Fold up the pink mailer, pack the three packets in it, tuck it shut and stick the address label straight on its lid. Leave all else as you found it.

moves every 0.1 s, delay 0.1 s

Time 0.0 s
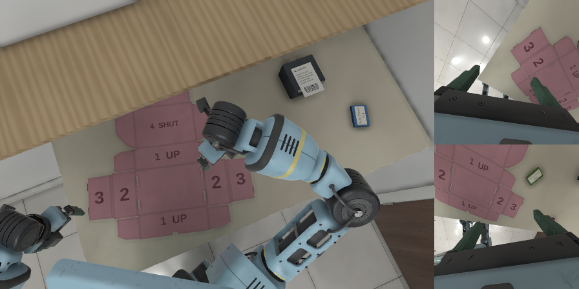C577 R506693291499600499570501572110e572662259 L398718242499600500570500571110e376677170

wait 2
R500501500 L500501500
Re501497501 Le500498500
Re502495501 Le500496499
Re502494502 Le500494499
Re503494502 Le499495499
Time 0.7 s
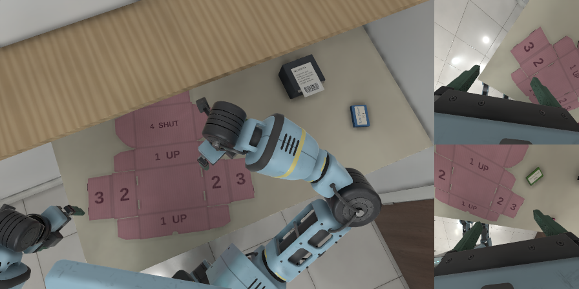C577 R506693291499600499570501571110e573661259 L398718242499600500570500571110e375675170

Re503493502 Le499493499
Re503492502 L500501500e500492499
Re503491502 Le500492499
R499501500e504491503 Le500491499
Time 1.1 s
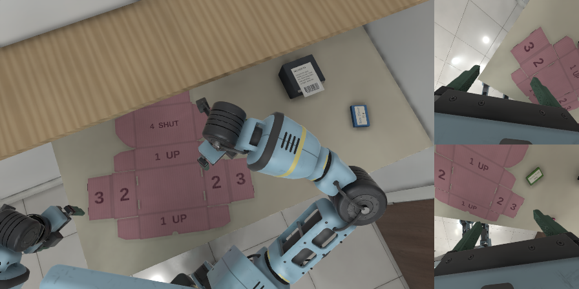C577 R506693291499600499570501571110e574658260 L398718242499600500570500571110e375673169

Re504490503 L500501500e500490499
Re504489503 Le500490499
Re504489503 Le500490499
Re504489502 Le500489499
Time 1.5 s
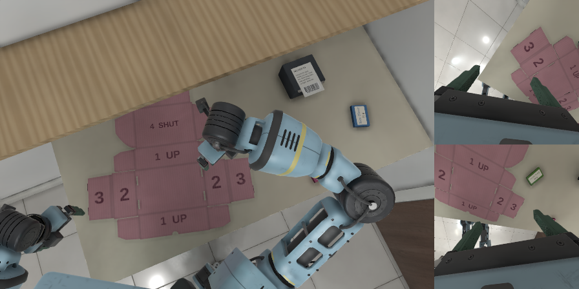C577 R506693291500600499570501571110e576654261 L398718242499600500570500571110e375668169

R500501499e503489502 Le501490500
Re503489502 L500501500e501490500
Re503489503 Le501490500
R500500500e503488503 Le502489500
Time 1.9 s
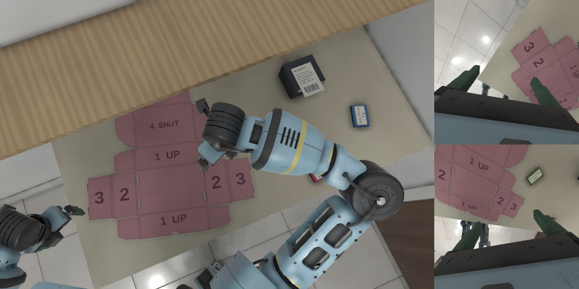C577 R506693291500600499570501571110e577649262 L398719242499600500570500571110e375664169

Re503486502 Le502488500
Re502486502 Le503488500
Re502486502 Le503488500
R500499500e502486501 L500500500e504489500
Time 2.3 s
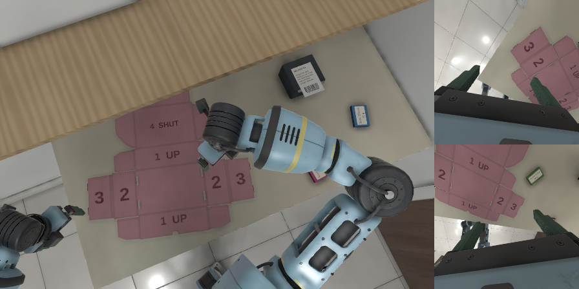C577 R506693291500600499570501571110e578643263 L398719242499600500570500571110e376659169

R500499499500499500500e501487501 L500499500e504490500
Re501489501 Le503492500
R500499500e501490500 Le503493500
Re501492500 Le503495500
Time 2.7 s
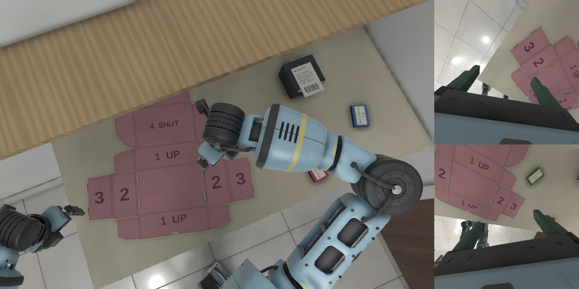C577 R506693291500600499570501572110e578637264 L398719242499600500570500571110e378654169

L501499500
R500498500e501496500 L500498500e502496500
Re501498500
hold
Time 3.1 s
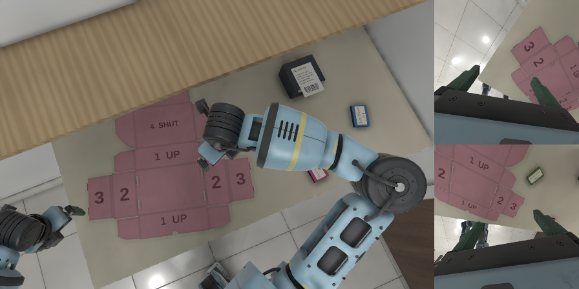C577 R506693291500600499570501572110e578635264 L398719242500600500570500571110e379653169

hold
hold
hold
B500500494
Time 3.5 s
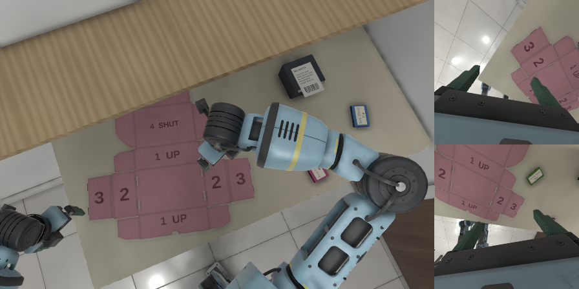C577 R506693291500600499570501572110e578635264 L398719242499600500570500571110e379652169

B501501483
R500500500 B503503469
B504504456
B504504445
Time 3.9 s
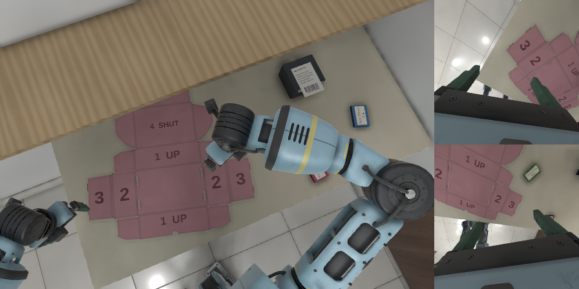C577 R514693290500600499574501567110e586634256 L404718248499600500575500566110e380652178

B505504437
B505505431
B506505427
B506506425
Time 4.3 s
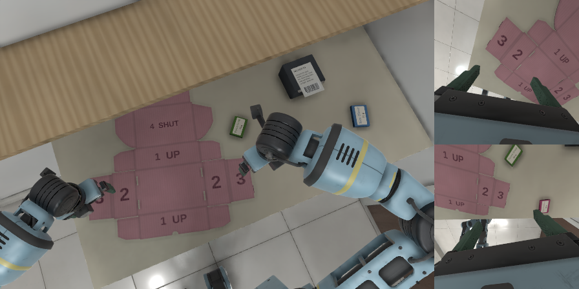C577 R535693284499600499584501554110e599635242 L419718262499600500585500553110e383652195

B506506426
B505505429
B505504437
B505504444
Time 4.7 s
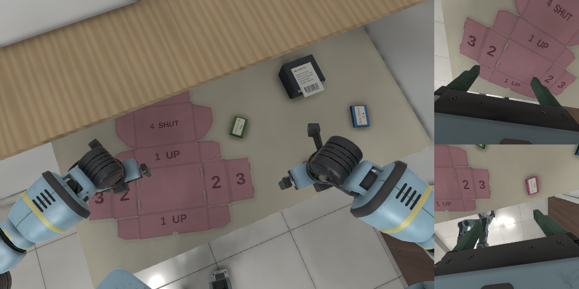C577 R561693272499600499594501534110e614635216 L442718276500600500594500533110e393652219

B504503455
B502503466
B501502480
hold
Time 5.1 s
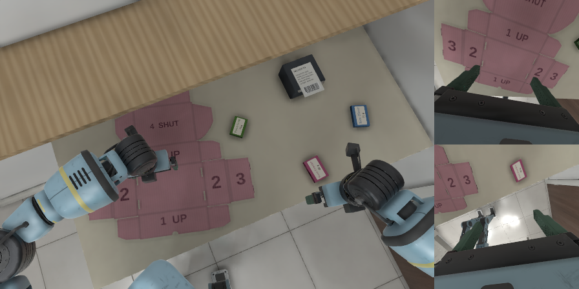C577 R576693262499600499598501520110e620635199 L459718282500600500598500519110e402652232

hold
hold
hold
hold
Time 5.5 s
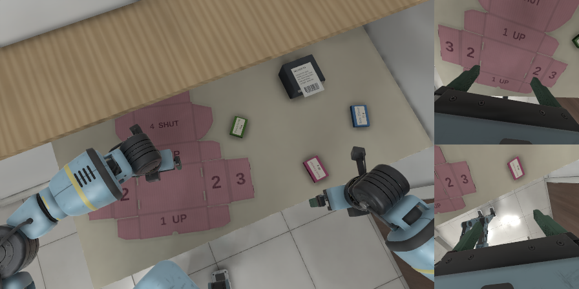C577 R577693261499600499598501519110e621634197 L461718283500600501598500518110e403652234

hold
L496503500500501500500
L486510501499502501500e491512499
L474518501498504502500e483523497
L462525500497505503500e476531494
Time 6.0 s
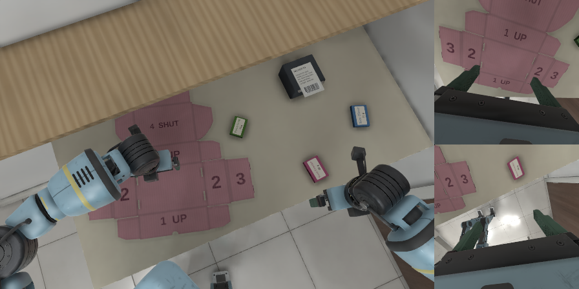C577 R577693260499600499598501519110e621634197 L457721283499600500599501516110e399657233

L451532498497506504500e471537491
L444536495496506505500e470540487
L442536492496505506500e471539483
L446532490496503506500e475533483
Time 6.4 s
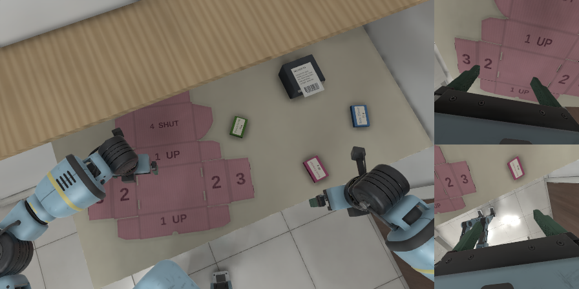C577 R577693260499600499598501519110e621635197 L438733282493600495599507508110e389670230

L455527489496502506500e480527484
L469517491497502505500e487518489
L485507495
hold
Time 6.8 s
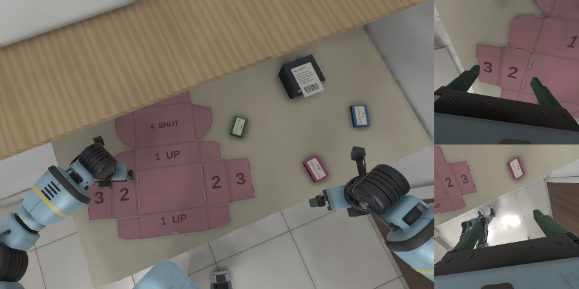C577 R577693260499600499598501519110e621635197 L418745278485598490599516503110e380682223

L500500500
hold
hold
hold
R498501501500502503500
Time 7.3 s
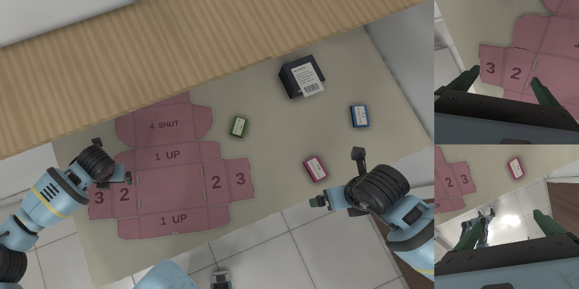C577 R577693260499600499598501519110e621635197 L418745278484598490599516503110e380682223

R494502504500506507500e502505500
R491503507500511512500e503507498
R487503510500516517500e505512497
R483503514500520522500e506518497
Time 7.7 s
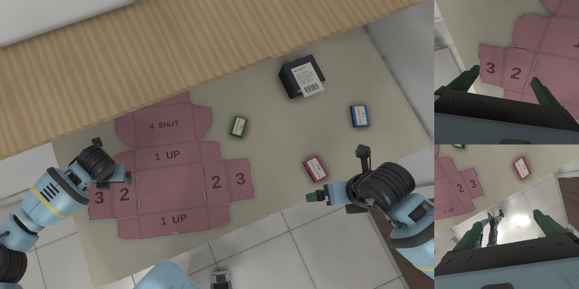C577 R573694263482598501598518503110e622638196 L418745277484598490599516503110e380682223

R481500520499525526500e506520498
R480497527497529531500e506526500
R480492533495532534500e506530500
R483489540492535538500
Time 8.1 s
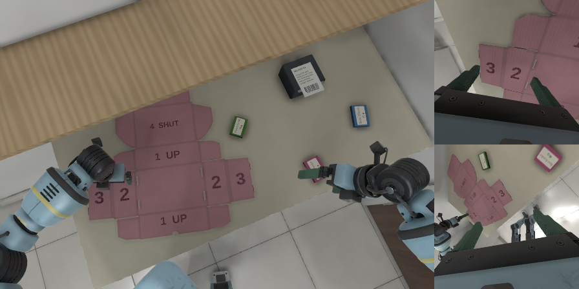C577 R565692275444582514574557463110e625649196 L418745277484598490599516503110e380682223

R488484548489538542500
R496483555485539545500
R505484561482540547500e497541512
R514488567478540549500e494538515
